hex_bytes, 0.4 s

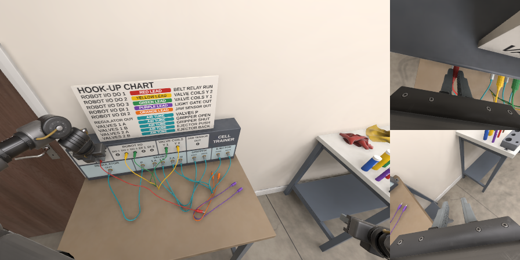R 506 551 199, 29 73 62, 91 0 -42, 30. L -453 592 488, -6 94 34, 98 0 19, 12. Base. Head 16 40. Camera 1626, 0 64 77, 100 0 0

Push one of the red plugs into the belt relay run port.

800800800800800800BA980A80B7F880A80B7F6BA9800800800800800
